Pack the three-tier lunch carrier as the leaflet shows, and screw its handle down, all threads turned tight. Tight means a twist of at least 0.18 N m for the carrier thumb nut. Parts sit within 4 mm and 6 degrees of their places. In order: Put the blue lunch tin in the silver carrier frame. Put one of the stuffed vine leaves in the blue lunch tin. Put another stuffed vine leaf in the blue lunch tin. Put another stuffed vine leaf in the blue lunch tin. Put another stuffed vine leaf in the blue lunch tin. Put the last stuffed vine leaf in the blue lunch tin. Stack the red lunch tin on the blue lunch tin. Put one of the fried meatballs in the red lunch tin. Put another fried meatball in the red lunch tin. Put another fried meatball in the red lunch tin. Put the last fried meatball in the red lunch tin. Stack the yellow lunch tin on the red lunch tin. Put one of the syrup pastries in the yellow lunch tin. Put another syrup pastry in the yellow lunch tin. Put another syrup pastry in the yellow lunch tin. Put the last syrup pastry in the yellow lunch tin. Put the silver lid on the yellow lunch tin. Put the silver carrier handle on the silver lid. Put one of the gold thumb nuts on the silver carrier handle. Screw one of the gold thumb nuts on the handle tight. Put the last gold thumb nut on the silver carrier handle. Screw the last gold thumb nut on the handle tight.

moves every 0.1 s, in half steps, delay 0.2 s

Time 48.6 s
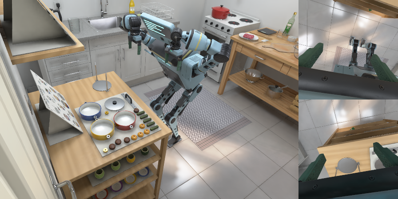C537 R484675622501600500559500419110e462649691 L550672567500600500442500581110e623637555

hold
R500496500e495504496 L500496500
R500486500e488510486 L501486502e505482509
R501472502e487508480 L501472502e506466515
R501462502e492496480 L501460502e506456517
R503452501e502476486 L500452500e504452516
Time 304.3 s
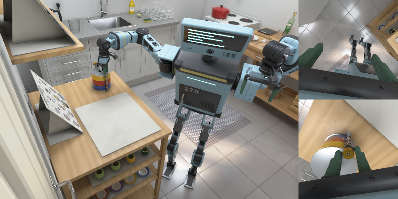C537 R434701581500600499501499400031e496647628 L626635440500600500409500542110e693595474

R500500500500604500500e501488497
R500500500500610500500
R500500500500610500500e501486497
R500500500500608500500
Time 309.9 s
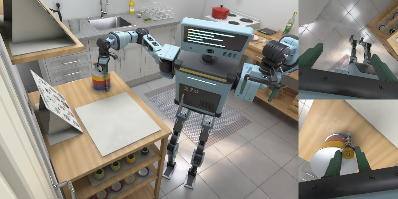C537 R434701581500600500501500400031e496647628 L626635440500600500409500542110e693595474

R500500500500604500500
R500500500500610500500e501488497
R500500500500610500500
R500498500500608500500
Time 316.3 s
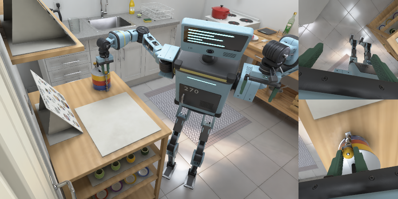C537 R434701581500600499411500454024e496643628 L626635440500600500409500542110e693595474

R499500498500608500500e502484495
R499498498500610500500
R499498498500610500500
R499498498500610500500e502480495
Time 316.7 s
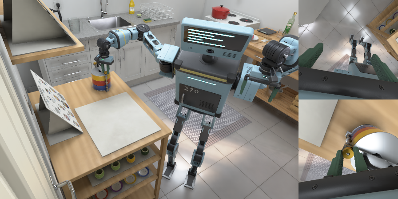C537 R434701581500600499406501535024e497639627 L626635440500600500409500542110e693595474

R497498499500608500500
R497498499500608500500
R497498499500610500500e503478492
R497498499500610500500
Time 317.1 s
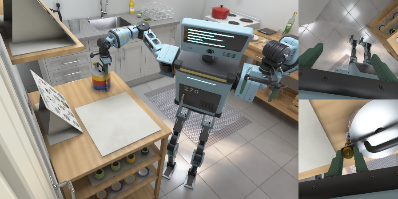C537 R434701581500600499464501593024e497634625 L626634440500600500409500542110e693595475

R497498499500610500500
R498498501501608502500e501472488
R498498501501608502500
R498496501500610500500
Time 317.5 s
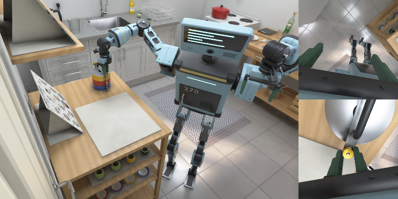C537 R434701581500600499545501589024e498628623 L626635440500600500409500542110e693595474

R497496499500610500500e501470479
R497496499500610500500
R498496501500608500500e500468478
R498496501500600500500
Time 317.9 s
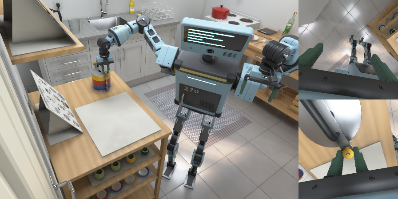C537 R434701581500600499596500527024e498622619 L626635440500600500409500542110e693595474

R498496501500564500500
hold
hold
hold
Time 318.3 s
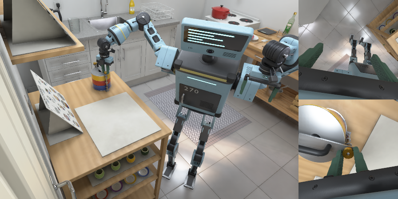C537 R434701581500600499592500460024e498616615 L626635440500600500409500542110e693595474

R500496500500454500510e500518513
R500496500500408500507
R500496500500392500500e500536527
R500500500502390499500
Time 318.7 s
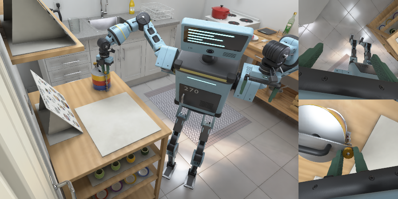C537 R434701581500600499596500471027e498617616 L626635440500600500409500542110e693595474

R500502500502390499500
R500502500500390500500e501534520
R500502500500392500500
R500502500500392500500
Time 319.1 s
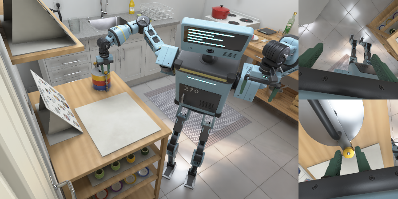C537 R434700581500600500586500552031e498624620 L626635440500600500409500542110e693595475

R500500500500390500500e501530515
R500500500500390500500
R500500500500392500500
R500500500500392500500e499526512
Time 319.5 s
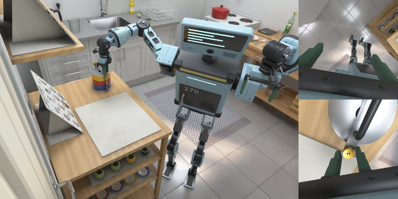C537 R434701581500600499519501598031e498631624 L626635440500600500409500542110e693595474

R501500502500390500500
R500502500500390500500
R500502500500392500500e499522507
R500500500500392500500
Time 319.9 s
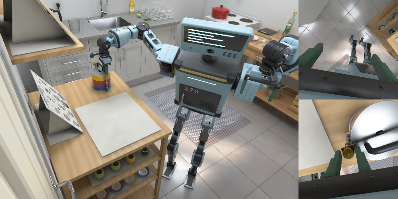C537 R434700581500600499440501580031e497636626 L626634440500600500409500542110e693595475

R500500500500390500500e498522505
R500500500500390500500
R500500500500392500500e497520504
R500500500500392500500
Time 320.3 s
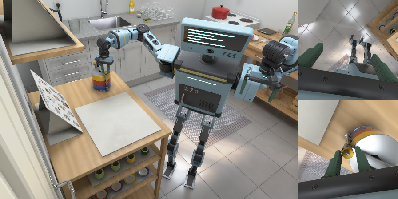C537 R434701581500600499400500509031e497641627 L626635440500600500409500542110e693595474

R500500500500390500500
R500500500500390500500e496516502
R500500500500392500500
R500500500500392500500e496516502
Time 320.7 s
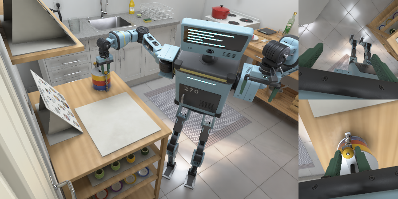C537 R434701581500600499427499432031e496644628 L626635440500600500409500542110e693595474

R500500500500392500500
R500500500500406500492
R500500500500482500500e500504500
R500500500500566500492
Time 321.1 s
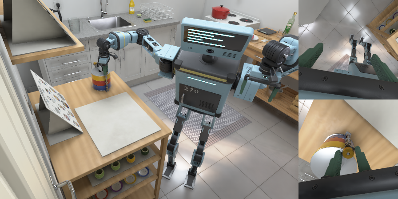C537 R434701581500600499501499400031e496647629 L626635440500600500409500542110e693595475

R500500500500604500492e502490499
R500500500500610500500
R500500500500608500500e502488499
R500500500500608500500
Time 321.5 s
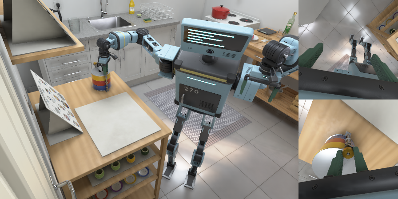C537 R434701581500600499474499404024e496647628 L626634440500600500409500542110e693595475

R500500500500610500500
R500500500500610500500e503486496
R500500500500610500500
R500498500500610500500
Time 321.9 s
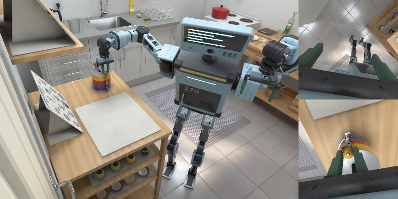C537 R434701581500600499411499455024e497643628 L626635440500600500409500542110e693595474

R500498500500608500500e500484496
R499498498500608500500
R499498498500610500500
R497498499500610500500e502480495
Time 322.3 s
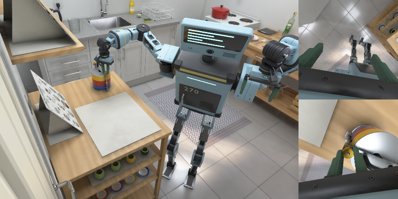C537 R434701581500600499407500536023e497639627 L626634440500600500409500542110e693595475

R497498499498608501500
R497498499498608501500
R497498499500610500500e500478491
R497498499500610500500
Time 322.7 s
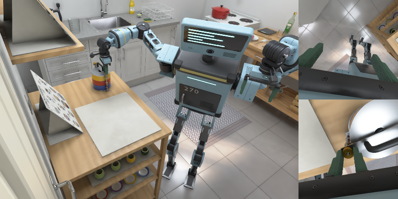C537 R434701581500600499464501593023e497635626 L626635440500600500409500542110e693595474

R497498499500610500500
R498498501500610500500e503474487
R498498501500608500500
R498498501500608500500
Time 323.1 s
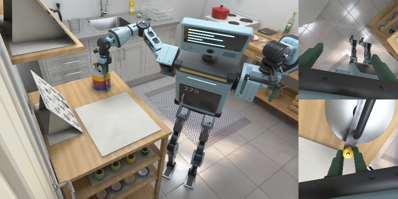C537 R434701581500600499545501589023e498629623 L626635440500600500409500542110e693595474

R498496501500610500500e500470482
R498496501500610500500
R498496501500610500500e500468478
R498496501500594500510
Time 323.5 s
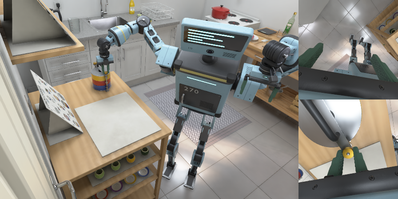C537 R434701581500600499596500527023e498623620 L626635440500600500409500542110e693595475

R498496501500518500508
R500496500500436500500e500522518
R500502500500398500500
R500502500502390499500
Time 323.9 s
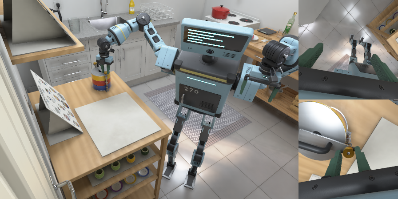C537 R434701581500600499597500474031e498618616 L626635440500600500409500542110e693595474

R500502500503390501500e498534519
R500500500501392502500
R501500502500392500500
R501500502500404500492e499526512
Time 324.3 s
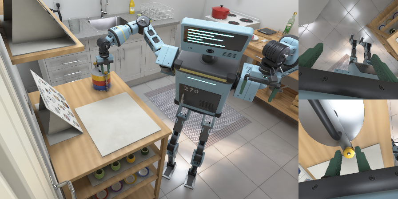C537 R434701581500600500585501552031e498625621 L626635440500600500409500542110e693595474

R500502500500478500500
R500502500500558500492
R500500500500592500500e499478489
R501500497500600500500
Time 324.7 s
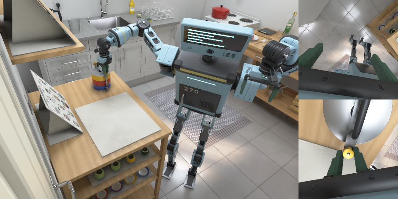C537 R434701582499600499546501589025e498629623 L626635440500600500409500542110e693595474

R499500498500600500492
R499500498500598500500e500474482
R499498498498598501500
R499498498498592501500
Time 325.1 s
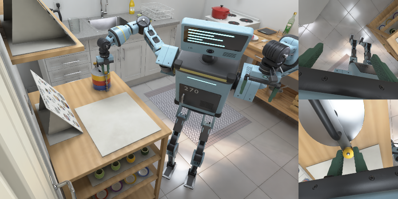C537 R434701582500600500593500536023e498623620 L626635440500600500409500542110e693595474

R498498501500558500500
R498500501500522500500
hold
hold
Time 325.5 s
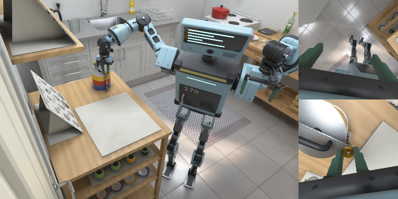C537 R434701581500600500597500476025e498618616 L626635440500600500409500542110e693595474

R498500501500530500500e499496498
R498500501500554500500
R500500500500538500500
hold
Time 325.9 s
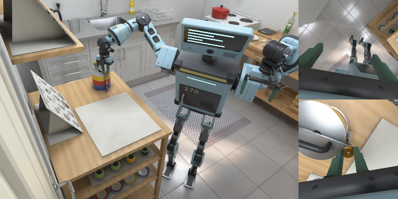C537 R434701581500600500594500466025e498618616 L626635440500600500409500542110e693595474

R500500500500502500500
hold
hold
R500500500500500500510
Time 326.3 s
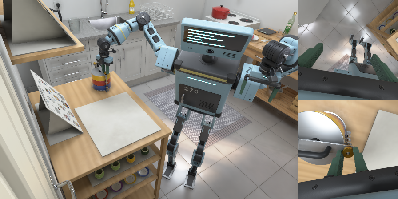C537 R434701581500600500586500450024e498616615 L626635440500600500409500542110e693595474

R500500500500500500506
hold
hold
R500496500
R500478500500498500500
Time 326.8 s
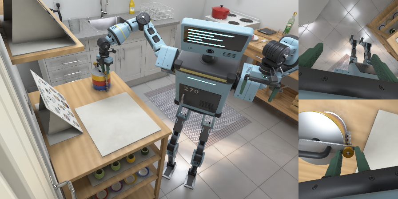C537 R434701581500600500586500450030e498616615 L626635440500600500409500542110e693595474

R500458500500498500540
R505434497500496500500
R518418495500492500500e534480505
R550430488500484500500e549496526
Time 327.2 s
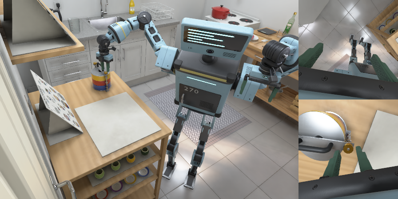C537 R434694581500600500587500451042e499614615 L626635440500600500409500542110e693595474

R580454481500474500500e557522549
R595476478499470498500e553546560
R593492479499472498500e543560557
R570510484500478500500e525554541
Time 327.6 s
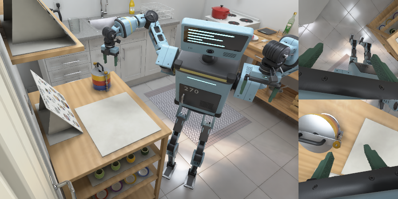C537 R447680578499600500593500464070e509614620 L626634440500600500409500542110e693595474

R544520489500486500500e511538526
R520518494e501520511
R505508497499498498500
hold
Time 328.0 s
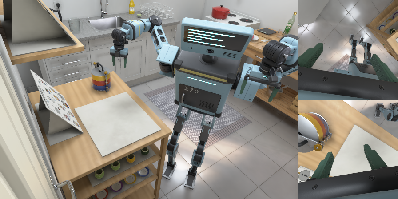C537 R460682575499600499598501478070e516624630 L626634440500600500409500542110e693595475

hold
hold
hold
hold
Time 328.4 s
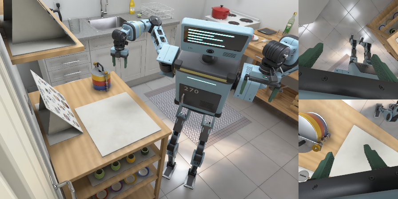C537 R461683575500600499598500479070e516625630 L626635440500600500409500542110e693595474

hold
hold
hold
hold
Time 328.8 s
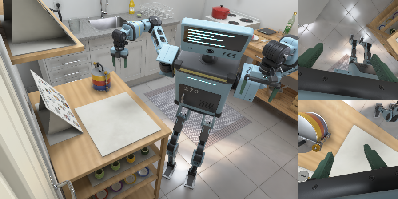C537 R461683575500600499598500479070e516625630 L626635440500600500409500542110e693595474

done
